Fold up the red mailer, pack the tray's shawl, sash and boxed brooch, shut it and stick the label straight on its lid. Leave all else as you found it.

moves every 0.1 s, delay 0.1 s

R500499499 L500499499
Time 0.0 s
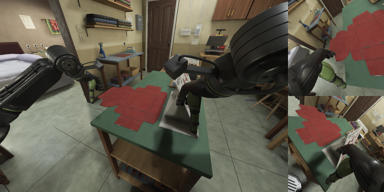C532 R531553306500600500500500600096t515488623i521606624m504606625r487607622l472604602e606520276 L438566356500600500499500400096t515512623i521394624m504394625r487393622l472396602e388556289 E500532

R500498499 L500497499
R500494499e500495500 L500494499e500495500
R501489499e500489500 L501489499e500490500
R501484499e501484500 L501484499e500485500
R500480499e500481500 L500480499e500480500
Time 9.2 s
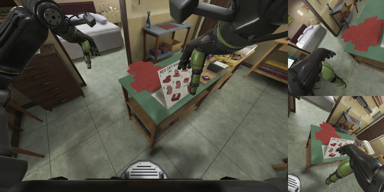C549 R530546309499600500500500600096t515488623i521606624m504606625r487607622l472604602e607514279 L438560359500600500499500400096t515512623i521394624m504394625r487393622l472396602e388550289 E500549

B488483516
B493491509
B498496504
B501495503
B502488506
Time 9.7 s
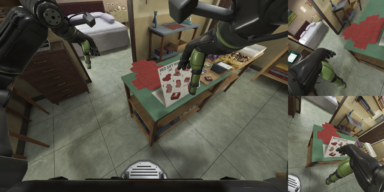C549 R530546309500600500500500600096t515488623i521606624m504606625r487607622l472604602e606514279 L438560359500600500499500400096t515512623i521394624m504394625r487393622l472396602e388550291 E500549

B503481510
B503475514
B504469517
B505463521
L500499499 B506458524
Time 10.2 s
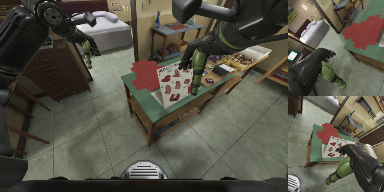C549 R531546308500600500500500600096t515488623i521606624m504606625r487607622l472604602e609514280 L439560358500600500499500400096t515512623i521394624m504394625r487393622l472396602e390549290 E500549

B507454526
B508450528
B509446531
B509442533
B510438535
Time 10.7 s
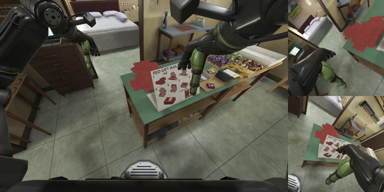C549 R531546308500600500500500600096t515488623i521606624m504606625r487607622l472604602e610514280 L438560359500600499499499400096t515512623i521394624m504394625r487393622l472396602e391549290 E500549

B510436536
B511434537
B511434537
B511434537
B511434538
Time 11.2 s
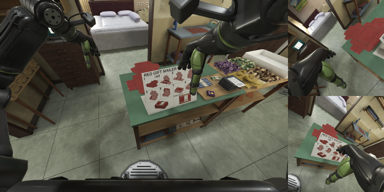C549 R530546308500600500500500600096t515488623i521606624m504606625r487607622l472604602e609514281 L438560359500600500499500400096t515512623i521394624m504394625r487393622l472396602e390549290 E500549

B511434538
B510435537
B509438535
B509440534
B509443532
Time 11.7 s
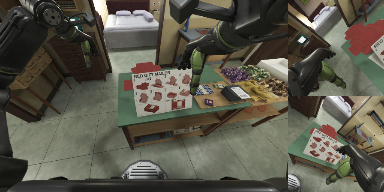C549 R530546308499600500500500600096t515488623i521606624m504606625r487607622l472604602e608514280 L438560359500600500499500400096t515512623i521394624m504394625r487393622l472396602e390549290 E500549

B509446530
B508451528
B507456525
B506461522
B505466519
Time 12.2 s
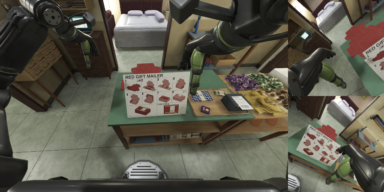C549 R530546308499600500500500600096t515488623i521606624m504606625r487607622l472604602e607514279 L438560358500600499499499400096t515512623i521394624m504394625r487393622l472396602e389549290 E500549

B504472516
B503478512
B502484509
B501490506
hold
